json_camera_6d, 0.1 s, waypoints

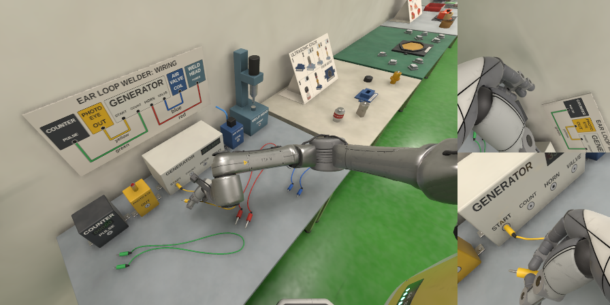R -133 169 711, -68 61 42, 17 -42 89, 0, tips 17 37 122, 19 58 124, 7 49 67, -11 46 60. L -355 154 207, 12 -61 78, 86 -32 -39, 104, tips 9 10 133, 25 -112 135, 6 -113 135, -11 -113 131. Base. Camera 704, -7 -70 -71
{"right": {"position": [-0.133, 0.169, 0.711], "rotation": [-0.715, -0.676, -0.178, 0.174, -0.419, 0.891], "gripper": 0.000, "thumb": [0.017, 0.037, 0.122], "index": [0.019, 0.058, 0.124], "middle": [0.007, 0.049, 0.067], "ring": [-0.011, 0.046, 0.060]}, "left": {"position": [-0.355, 0.154, 0.207], "rotation": [-0.490, -0.722, -0.489, 0.863, -0.322, -0.390], "gripper": 0.104, "thumb": [0.009, 0.010, 0.133], "index": [0.025, -0.112, 0.135], "middle": [0.006, -0.113, 0.135], "ring": [-0.011, -0.113, 0.131]}, "base": [0.000, 0.000, 0.000]}

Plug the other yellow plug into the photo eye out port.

{"right": {"position": [-0.194, 0.202, 0.704], "rotation": [-0.582, -0.812, -0.035, 0.438, -0.350, 0.828], "gripper": 0.000, "thumb": [0.018, 0.052, 0.116], "index": [0.022, 0.044, 0.116], "middle": [0.007, 0.048, 0.068], "ring": [-0.011, 0.046, 0.061]}, "left": {"position": [-0.355, 0.154, 0.207], "rotation": [-0.489, -0.722, -0.490, 0.863, -0.321, -0.390], "gripper": 0.104, "thumb": [0.009, 0.010, 0.133], "index": [0.025, -0.112, 0.135], "middle": [0.006, -0.113, 0.135], "ring": [-0.011, -0.113, 0.131]}, "base": [0.000, 0.000, 0.000]}
